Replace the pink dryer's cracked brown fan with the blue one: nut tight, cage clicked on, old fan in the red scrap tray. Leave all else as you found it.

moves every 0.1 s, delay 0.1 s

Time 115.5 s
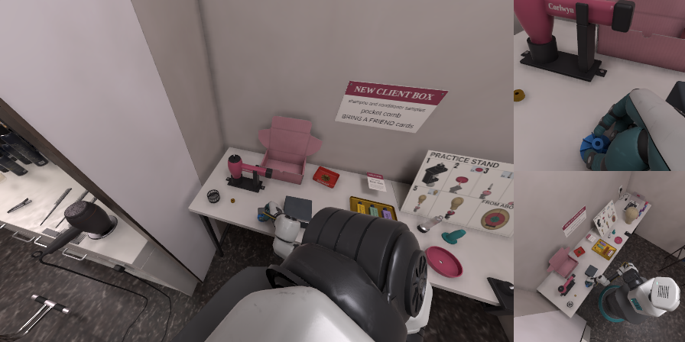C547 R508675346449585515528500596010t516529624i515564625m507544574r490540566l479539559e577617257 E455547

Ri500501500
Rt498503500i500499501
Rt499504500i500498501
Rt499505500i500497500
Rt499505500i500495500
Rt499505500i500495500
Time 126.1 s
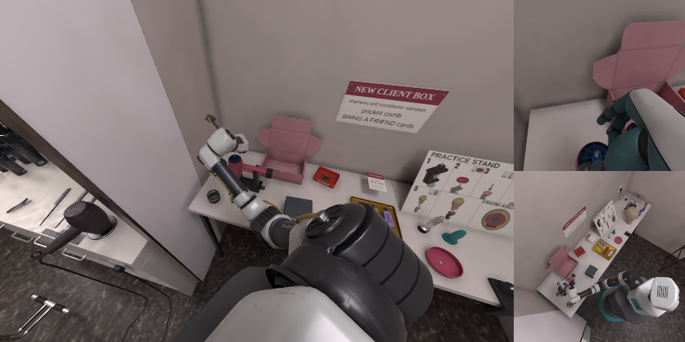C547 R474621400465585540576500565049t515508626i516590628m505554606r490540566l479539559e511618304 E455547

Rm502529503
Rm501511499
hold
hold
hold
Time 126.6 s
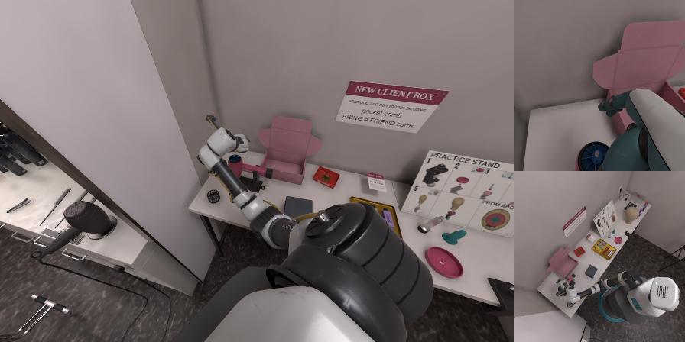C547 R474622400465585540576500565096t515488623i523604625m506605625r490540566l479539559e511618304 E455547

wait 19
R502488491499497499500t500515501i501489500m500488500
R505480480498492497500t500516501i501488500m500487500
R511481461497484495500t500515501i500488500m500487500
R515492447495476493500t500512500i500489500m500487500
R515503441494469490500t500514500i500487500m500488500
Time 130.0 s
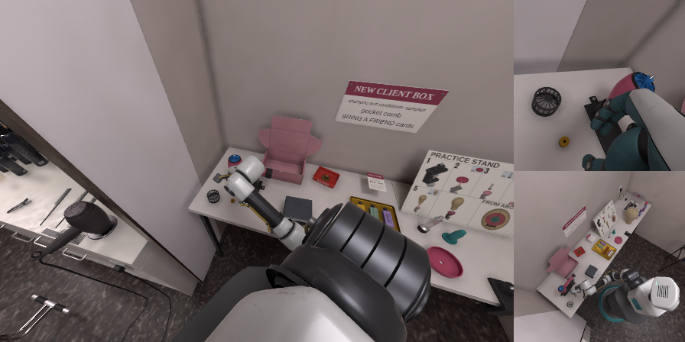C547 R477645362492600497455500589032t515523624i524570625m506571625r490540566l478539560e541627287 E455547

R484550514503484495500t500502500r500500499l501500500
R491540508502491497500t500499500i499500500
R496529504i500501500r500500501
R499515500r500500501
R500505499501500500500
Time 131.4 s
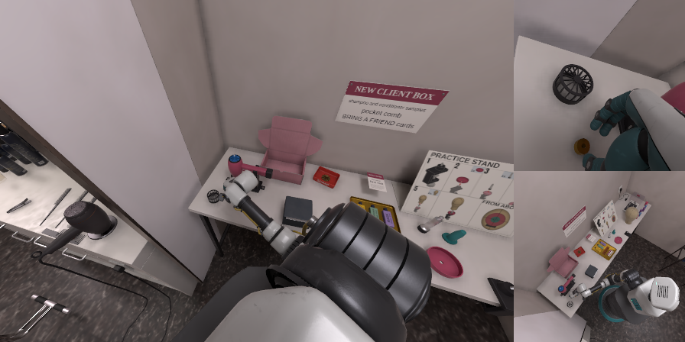C547 R471670368500600500435500576030t515524624i524569625m506570625r490540566l479539560e534629286 E455547

R499498499
hold
R499503499
R498511498
R498516498
R499514498
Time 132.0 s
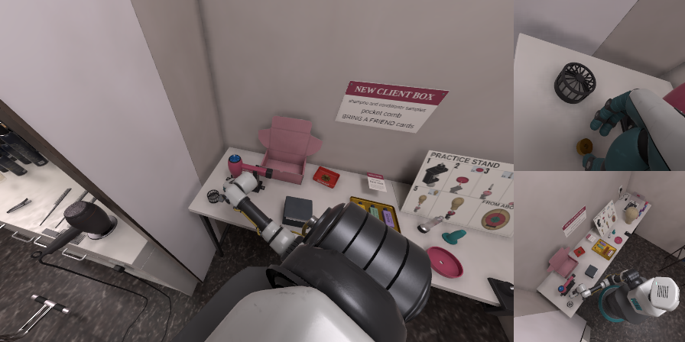C547 R471673367500600500435500576030t515524624i524569625m506570625r490540566l479539560e534629285 E455547

R499510499
R500508499
R499505500
hold
hold
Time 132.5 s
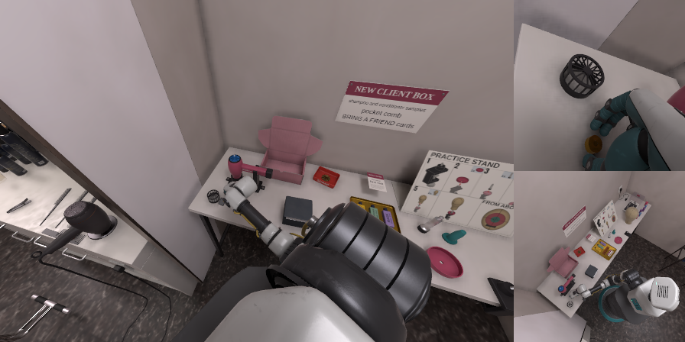C547 R471677367500600500435500576030t515524624i524569625m506570625r490540566l479539560e533629284 E455547

R500499499
hold
Rt500505500i500495500m500495500
hold
Ri500495500
Rt500504500i500495500m500495500
Rt500504500i500495500
Rt500504500i500495500m500495500
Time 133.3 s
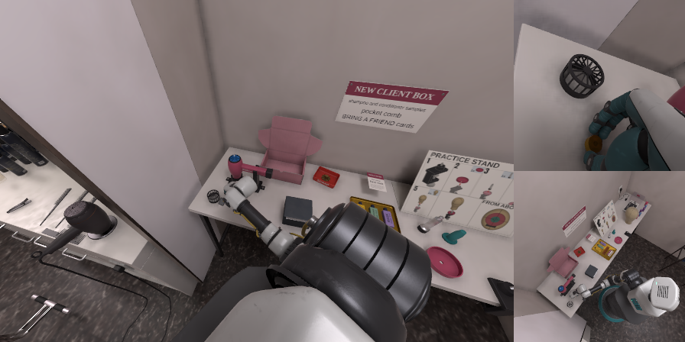C547 R471677368500600500435500576021t515528624i524563625m506564625r490540566l479539560e533629285 E455547

Rt500505500i500495500m500495500
Rt500502500i500499500m500499500
Rt500507498i499498499m500499499r500500499l500500499
Rt501511497i499496498m500497498r500500497l500500497
Ri499495498
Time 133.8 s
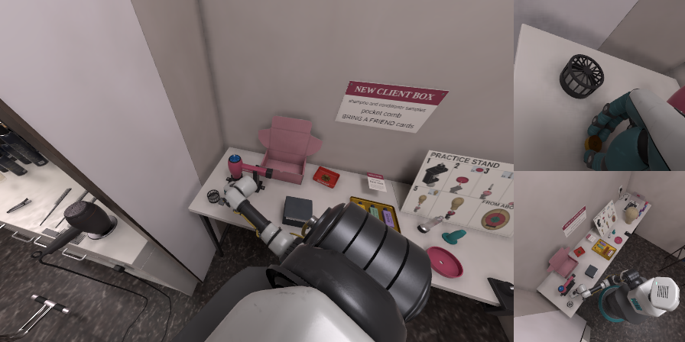C547 R471677368500600500435500576016t515530625i524560626m506561625r490540566l479539559e533629285 E455547

Rt501511497i499494498m499494498r500500497
Rr500500497l501501497
hold
Rm500495498r500500497
Rr500500497l500500498
R500491498500498500500
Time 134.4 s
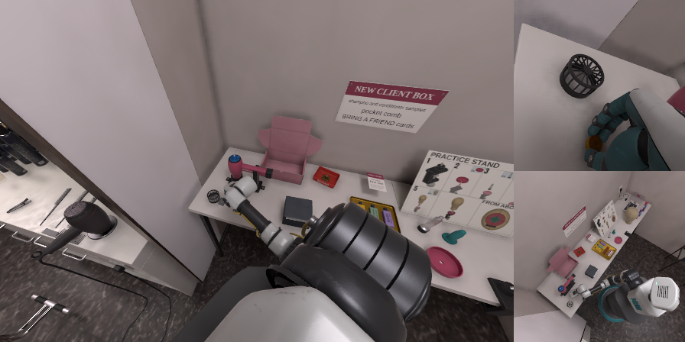C547 R471677368500600500435500576014t515531624i524560625m506560625r490540561l479540555e533629285 E455547

R502477497500495500500r500501497l500500498
R506467494500488500500
R511470488500478500500
R514476484500470500500r499501499l500501499
R516478483500466500500
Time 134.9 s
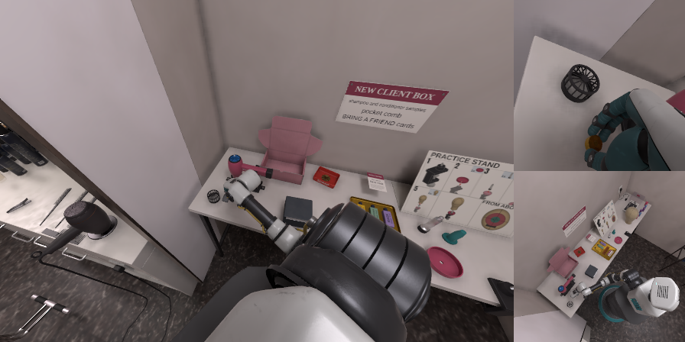C547 R473668365500600500424500565014t515531624i524560625m506560625r490541557l479540552e540628287 E455547

R515473489500465500500
R511465497499465500500r500502499l500501499
R505454510499468500500
R498444524499474501500
R493439534500479501500
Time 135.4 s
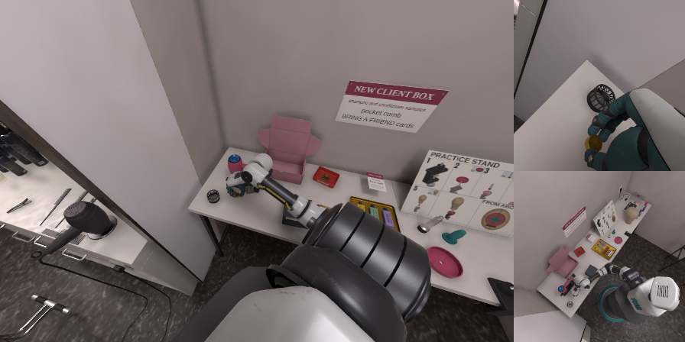C547 R479654362501600500401501515014t515531624i524560625m506560625r490543556l478542551e556616303 E455547

R491436539500482500500
R490436539500482500500
R490436538500482500500
R491443538500483500500
R493453537500483500500
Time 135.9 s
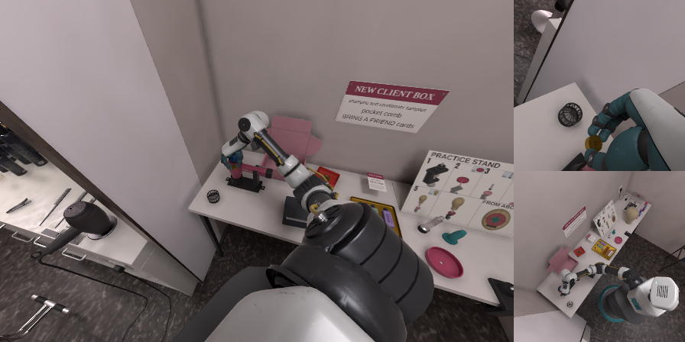C547 R476625380500600500402500483014t515531624i524560625m506560625r490543556l478542551e541602325 E455547

R495464535500484500500
R497484529500485500500
R499506523500488500500
R501522517501490499500
R502525511501494499500
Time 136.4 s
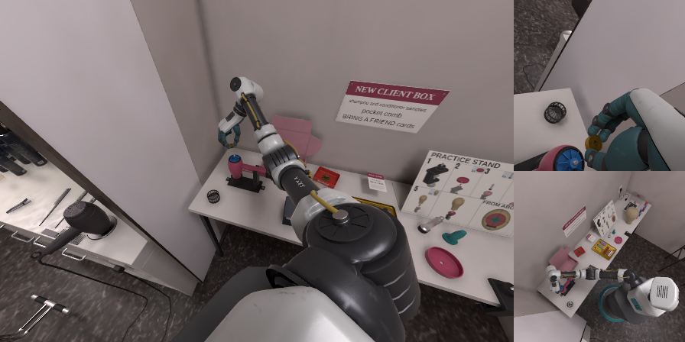C547 R473613396499600499409499458014t515531624i524560625m506560625r490543556l478542551e518584337 E455547

R501524504
R501517500501499500500
hold
hold
hold
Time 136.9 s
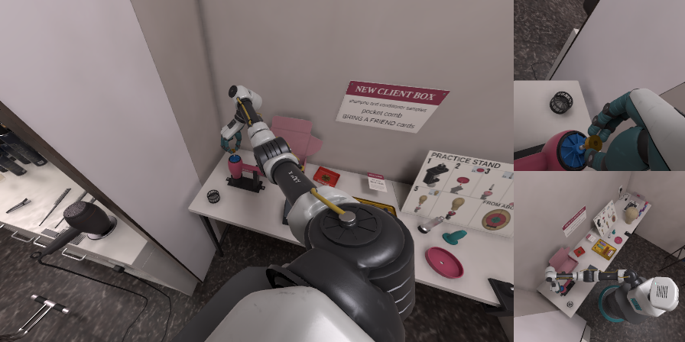C547 R474623399500600499412500452014t515531624i524560625m506560625r490543556l478542551e513579338 E455547

R500498497
hold
R501499497
R502501496
R502503496
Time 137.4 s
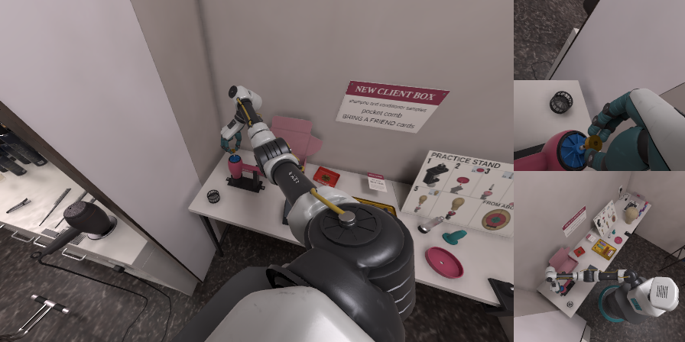C547 R474623399500600500412500452014t515531624i524560625m506560625r490543556l478542551e513579338 E455547

R502504496
R501504497
hold
R500501498
R500500498
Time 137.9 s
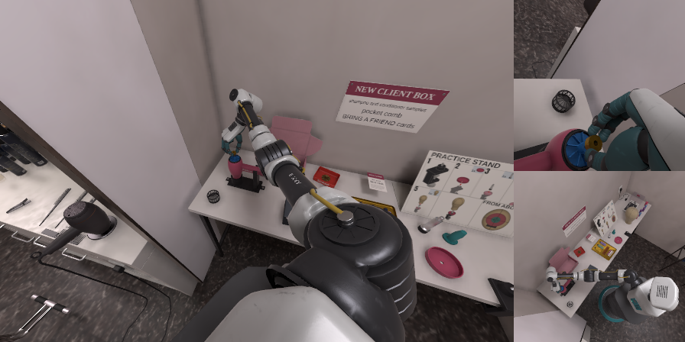C547 R474626399500600500412500452014t515531624i524560625m506560625r490543556l478542551e513581337 E455547

R500501497
R500501497
R500502497
R500501498
R500501498
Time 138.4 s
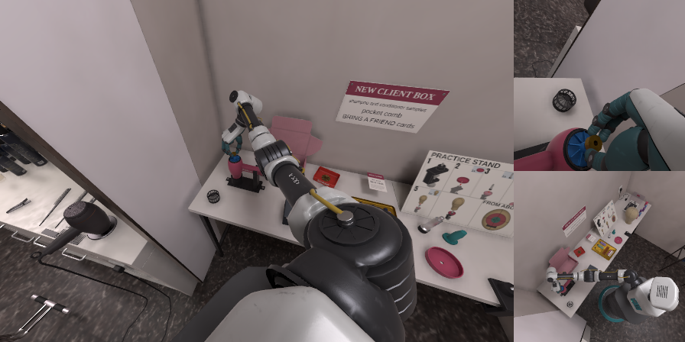C547 R474628399500600500412500452014t515531624i524560625m506560625r490543556l478542551e513581337 E455547

R500501498
R500501497
R500498497
hold
hold
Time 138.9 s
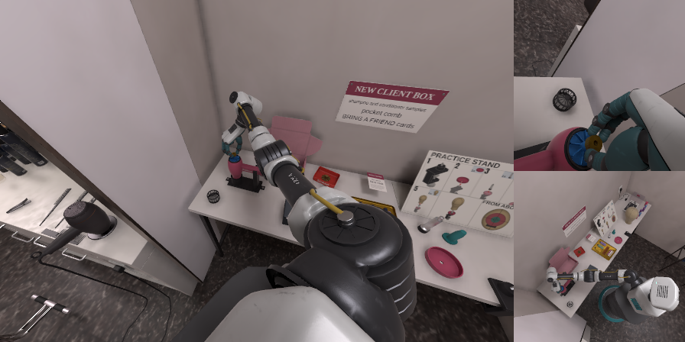C547 R474628399500600500412500452014t515531624i524559625m506560625r490543556l478542551e513581337 E455547

hold
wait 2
R500498498500502500500
R500498498500511500500
R500498498500522500500
R500499497500528500500
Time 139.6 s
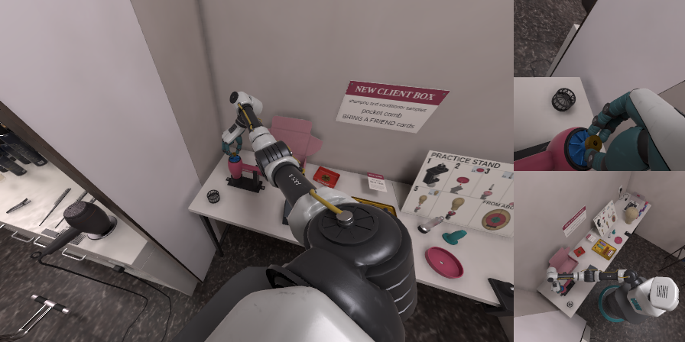C547 R474628399500600500411500454014t515531624i524559625m506560625r490543556l478542551e515583336 E455547

R500498498500532500500
R499499498500540500500
R499499498500547500500
R499499497500553500500
R499499498500555500500
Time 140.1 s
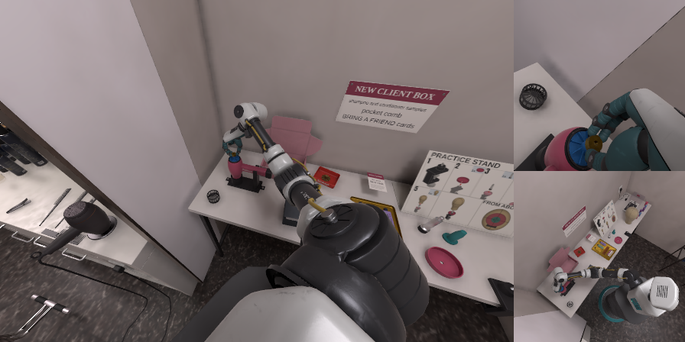C547 R474628399501600500401501515014t514531624i524559625m506560625r490543556l478542551e530599328 E455547

R499499499501557500500
R499499499501559500500
R499499499500560500500
R500499499500560500500
R500499500500559499500
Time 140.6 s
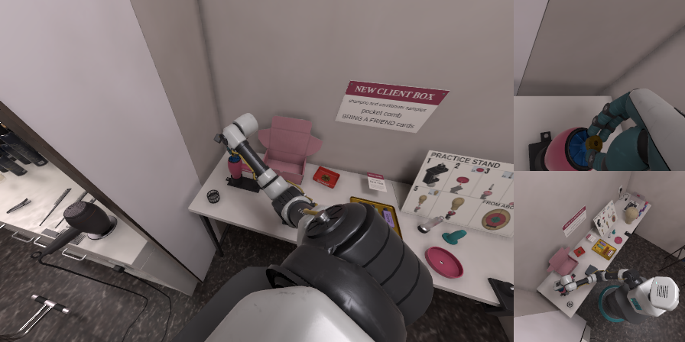C547 R474628399499600500454500589014t514531624i524559625m506561625r490543556l478542551e525612316 E455547

R500499499500559499500
R500499499499559499500
R500499499499559499500
R500499499499559499500
R500499498499557498500
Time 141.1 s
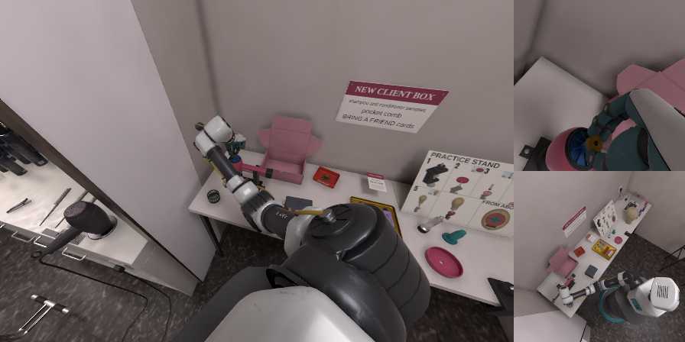C547 R474628400498600500548501588014t514531624i524559625m506561625r490543556l478542551e502609313 E455547

R500498498499542498500
R500498498500522498500
R500498498500506499500
Rt504511497
hold
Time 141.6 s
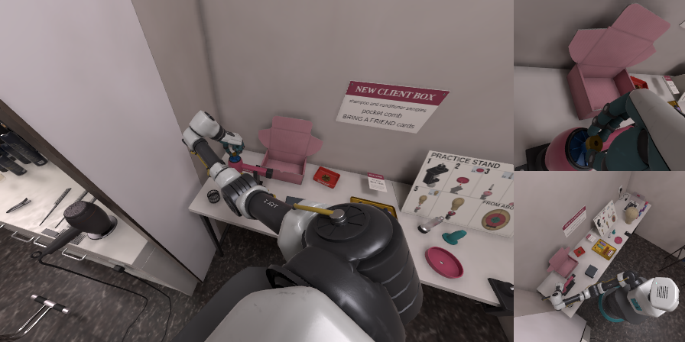C547 R475628400500600501588499548014t514531624i524559625m506561625r490543556l478542551e491597318 E455547

hold
hold
R500499498
hold
hold
R501501497t502510497
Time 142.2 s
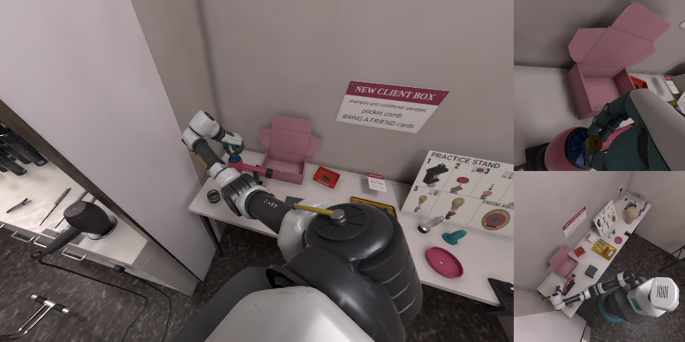C547 R475628400500600500587500548014t515531624i524559625m506561625r490543556l478542551e491597318 E455547

R501502497500497500500t501504499i499498499m500498499
R500502497500479500500t500499500i500501500m500501500
R500502498500460500500t500497500i500503500m500503500
R501501498500446500500t500495500i500504500m500505500
R501499498500443500500t499495500i500506500m500506500r500499502l500499501
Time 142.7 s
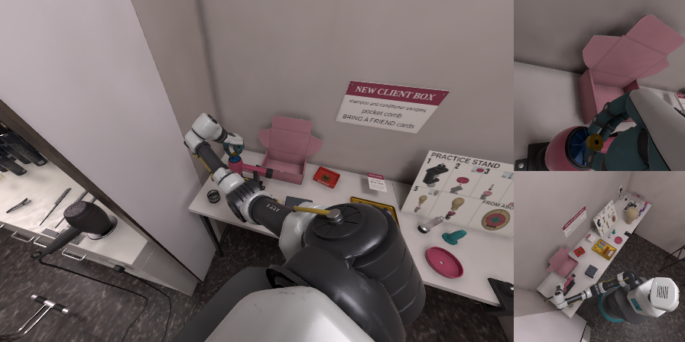C547 R475629399500600500573500569018t516529624i524562626m506562625r490543556l478542551e496603315 E455547

R501497498500441500500t500498500r500498506l501498505
R500497498500441500500i500503500m500502500r500499504l500498504
R500497499501442501500r500497504l501498504
R499498499501441501500r500498504l500499504
R500498499500441501500
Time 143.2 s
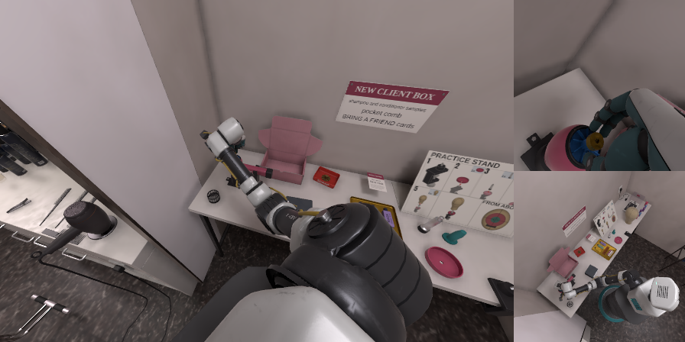C547 R475630399501600500485500599027t515526624i524567625m506567625r490541561l478540555e517613313 E455547

R500497498500441500500
R500497498500442500500r500500502l501500502
R500497499500443501500
R500498499499445501500r500501501
R500498500499447501500r500501501
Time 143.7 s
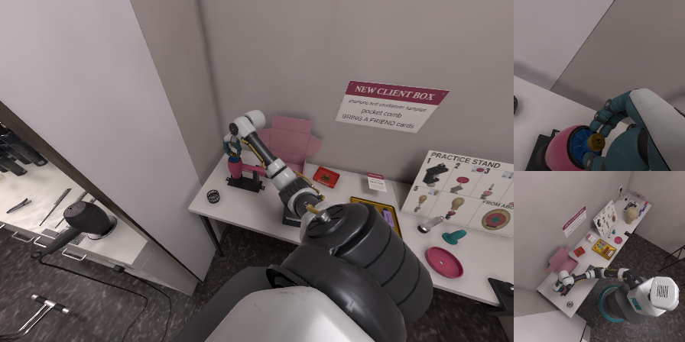C547 R474630399501600501410501543027t515526624i524567625m506567625r490539565l479539559e533605324 E455547

R500497499499452501500
R500497499500461501500
R500497498500468500500
R500498498501471500500
R500497497501477500500
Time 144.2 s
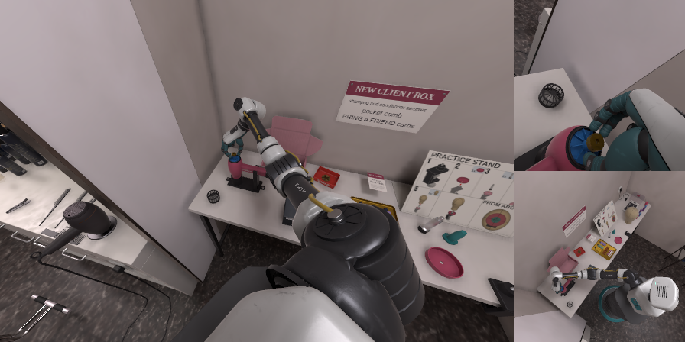C547 R475630399500600500404500472027t515526624i524567625m506567625r490540566l479539560e520590334 E455547

R500497497500487500500
hold
hold
hold
hold
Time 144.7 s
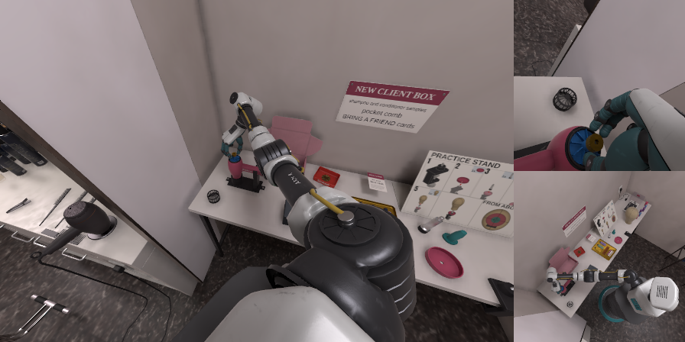C547 R474629399500600500412500453027t515526624i524567625m506567625r490540566l479539560e513581337 E455547

hold
R500498497
R501498496
hold
hold
hold
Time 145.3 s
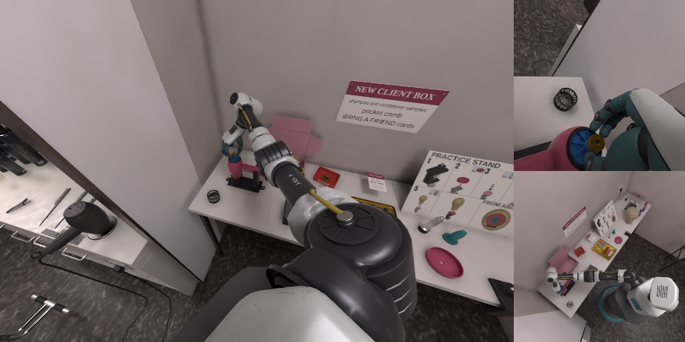C547 R475630399500600500412500453027t515526624i524567625m506567625r490540566l479539560e513582337 E455547

hold
R500497498t500505500i500495500m500496500
hold
Ri500495500m500496500
Rt500504500i500495500m500496500
Rt500499500i500495500m500496500
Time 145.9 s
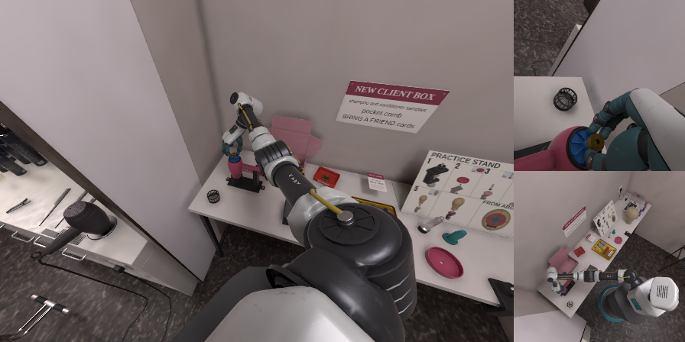C547 R475629399500600500412500453018t515530624i524563625m506564625r490540566l479539560e513581337 E455547

Ri500494500m500498500
Rt500506498i499498499m500498499r500500499l500500499
R500498498501503500500t501514496i499497498m500497498r500500497l500500498
R501498498501512500500t501516496i498496498m500496498l501500497
R501498498500522500500t501511497i499496498r500500497
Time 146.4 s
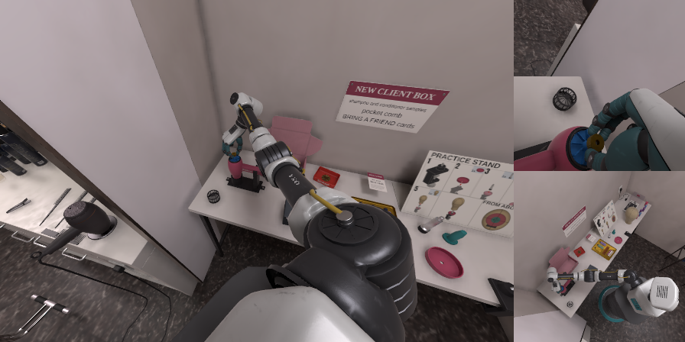C547 R475629399500600500411500455015t515531624i524560625m506562625r490540564l479539558e514582337 E455547

R500497498500529500500i499494498r500500497l501501497
R500498498500533500500t501510497m500495498r500500497
R500498497500541500500m500494498r500500497l500500498
R500498497500548500500t502511497r500500497l500500498
R500498498500553501500t502512497l500500498
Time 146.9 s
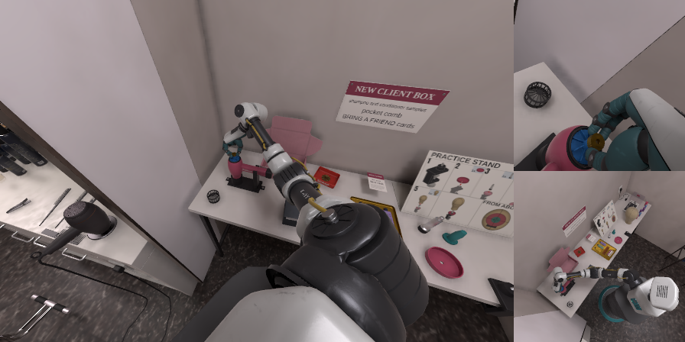C547 R475629399501600500400501509014t515532624i524560625m506562625r490540560l479540555e528597330 E455547

R500498498500555501500t503514496i498492498m500492497r500501497l500501498
R499498498500557500500l500501498
R499498498500558500500
R499498499500559500500r499501499l500501499
R500498499500559500500
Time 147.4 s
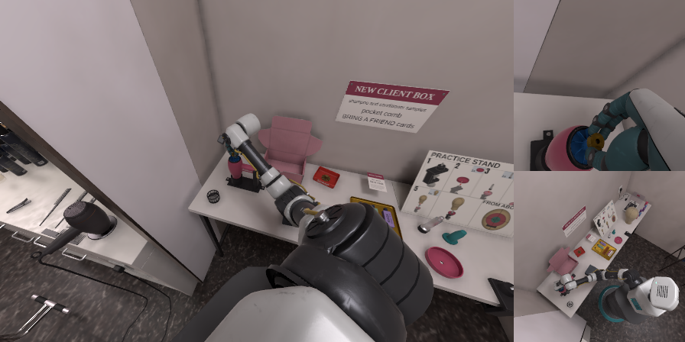C547 R474629399500600500447500585014t515533624i524561626m507562625r491541557l479541552e530611318 E455547

R500498498500559499500
R500498498499559499500m499493497r500502499l500501499
R500498498499560499500
R501498499500559499500
R501498498500557499500
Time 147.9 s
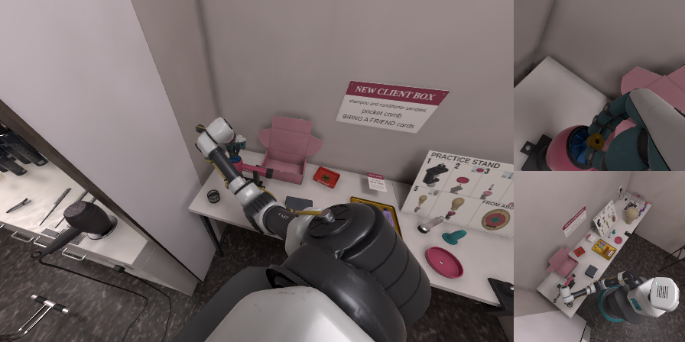C547 R475629399499600499532501595014t516532624i524561626m506562625r490543556l478542551e506611312 E455547

R501497498500556499500
R501497498500539499500
R501497498500519499500
R501497498500505500500
Rt500514496i499492497
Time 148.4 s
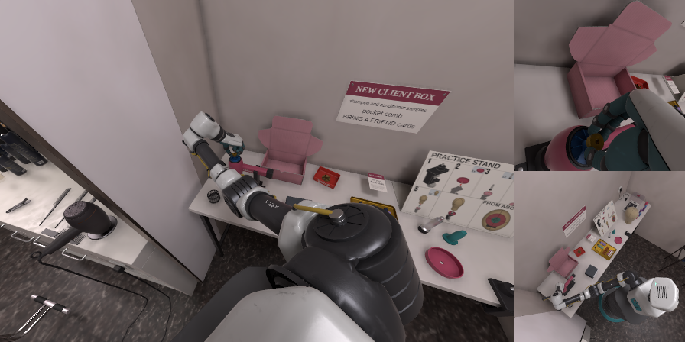C547 R475629399500600500588500548014t516532624i524561626m506561625r490543556l478542551e492598317 E455547

hold
Rt500509497i499495498m500496498
R500498498t500502500i499500500m500499500
R500498498500491500500t500499500i499502500m500502500
R500498498500472500500t500497500i500504500m500504500
R501499498500455500500t500495500i500507500m500506500r500499501l500499501
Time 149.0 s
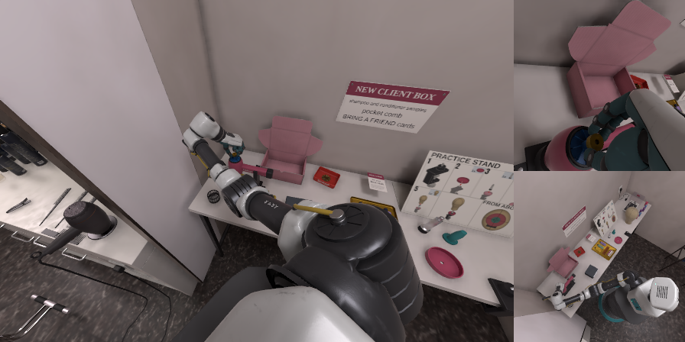C547 R475629399500600500586500550016t516531625i524562626m506562625r490543556l478542551e492598317 E455547

R501499498501445500500t499495500i500506500m500506500r500499502
R500498499501442501500t499497500i500503500m500502500r500498506l501498505
R500498499500441500500t499499500r500499504l501499503
R500498499500441500500r500497505l501498506
R499498499500442500500r500498504
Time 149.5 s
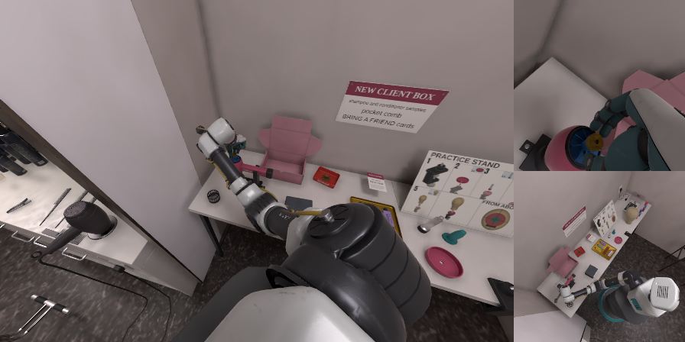C547 R475629399500600500518500598027t515526625i524568626m506567625r490541560l478540554e509612312 E455547

R499497499500441501500t500501500l500499504
R499497498500442501500
R500498498500441501500r500501501
R500498498500443501500r500501501
R500497499499444501500r500501501
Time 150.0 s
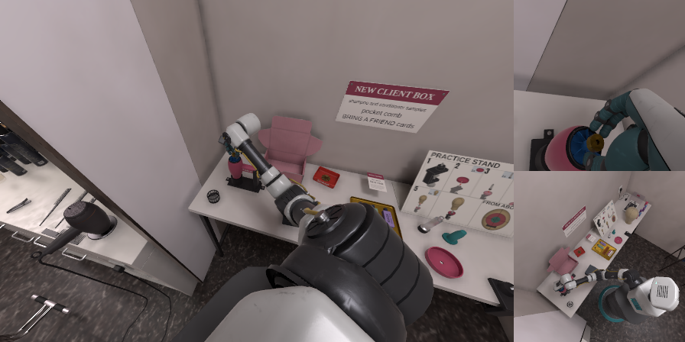C547 R474630399501600500428501570026t515526625i524568626m506567625r490539564l478539559e531609320 E455547

R500497499499446501500r500501501
R500498500499447501500
R500498499500454501500
R499497498500463501500
R500497498500468500500
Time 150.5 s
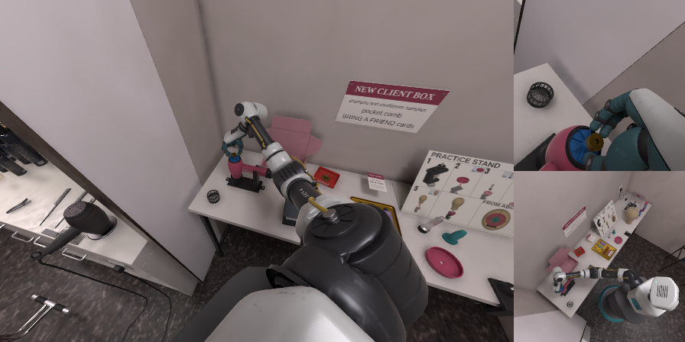C547 R475630399500600500400500496026t515527625i524568626m506567625r490540566l478539559e525595332 E455547

R501497498501471500500
R500497497501481500500
hold
hold
hold
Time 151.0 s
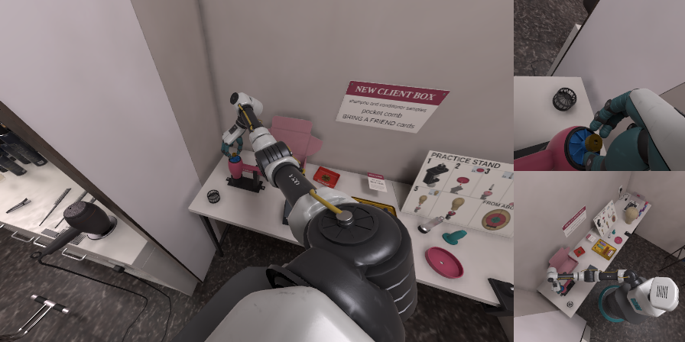C547 R475629399500600500412500453026t515527625i524568626m506567625r490541566l478539559e514582337 E455547

hold
Rt500506500i500494500m500496501
hold
Ri500494500m500495500
Rt500500499i500494500m500494500
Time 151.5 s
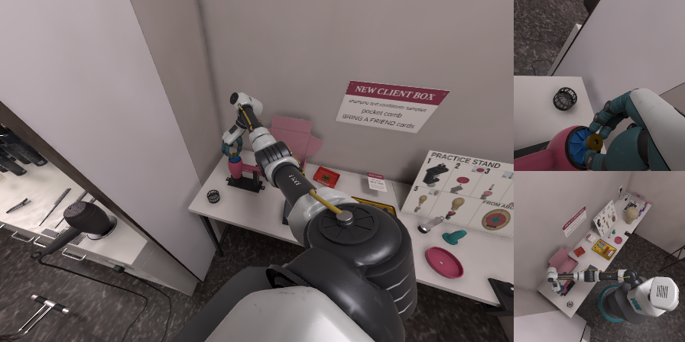C547 R475629399500600500412500453019t515530625i524564626m506564626r490541566l478539559e514582337 E455547

Ri500496500m500494500
Ri500499500m500494500
Rt500507499i499497499m500499499
R501498498500502500500t501513497i499495498m500498497r500500498l501501498
R501499498500512500500t501515497i499494498m500497497r500500497
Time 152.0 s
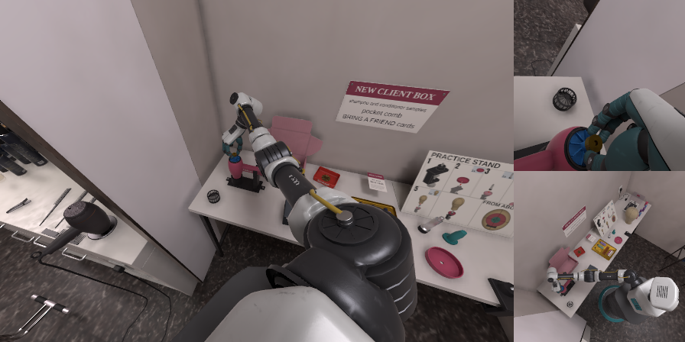C547 R474629399500600500412500453016t515529624i524560626m506559626r490541566l478539559e514582337 E455547

R501498498500522500500t501512497l501501497
R500498497500528500500i499493498m500494498r500500497
R500498498500532500500t502513496i498492497r500500497l500500498
R500498498500540500500m500493497l500500498
R500498498500547500500t503516495i498491497m500492496r500500497l500500498
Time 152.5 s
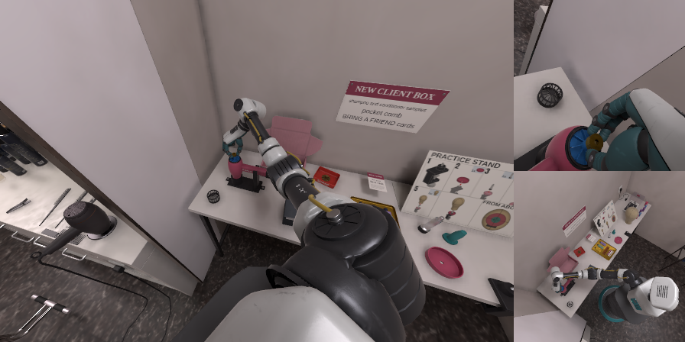C547 R475629399501600500401501486014t514531624i524560626m506561625r490541562l479540556e524594332 E455547

R500498497500553500500l500501498
R500498498500555501500m499492497r500501497l500501498
R499498498500556501500l500501498
R499498498500557500500
R499498498500559500500t504516495r499501498l500501498
